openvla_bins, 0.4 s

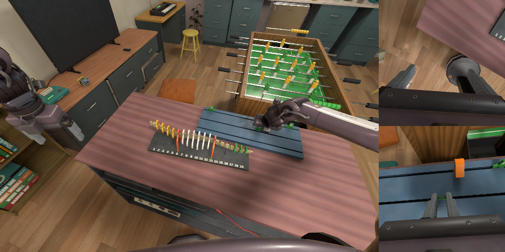R 361 -1 793, 16 16 97, 95 24 -20, 17. L -411 39 504, 0 64 76, 99 -9 7, 110. Base. Head -7 50. Camera 677, 0 -64 -77

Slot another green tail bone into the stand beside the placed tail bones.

117 98 79 128 106 102 0 128 128 128 128 128 128 255 128 128 128 128 128
